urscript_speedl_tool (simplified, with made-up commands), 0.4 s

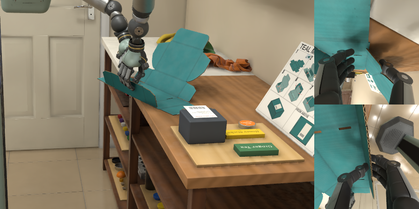R -68 551 1887, -7 98 20, -83 6 -55, 0, tips 0 -2 143, 23 11 146, 0 13 145, -23 15 146. L -59 564 2133, 38 76 -52, 81 -1 58, 60, tips 0 40 145, 23 -38 146, 0 -38 147, -23 -38 147. Base. Camera 1489, 2 32 95, 100 -5 0

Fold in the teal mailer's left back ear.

right: speedl(in_tool([-0.001, 0.000, 0.000, 0.00, 0.00, 0.00]), a=5)
right: rq_move(255)
right: set_thumb([0.000, 0.000, 0.000])
right: set_index([0.000, 0.000, 0.000])
right: set_middle([0.000, 0.000, 0.000])
right: set_ring([0.000, 0.000, 0.000])
left: speedl(in_tool([-0.045, -0.107, 0.014, 0.00, 0.00, 0.00]), a=5)
left: rq_move(133)
left: set_thumb([0.000, 0.000, 0.000])
left: set_index([0.000, 0.000, 0.000])
left: set_middle([0.000, 0.000, 0.000])
left: set_ring([0.000, 0.000, 0.000])
set_base([0.000, 0.000, 0.000])
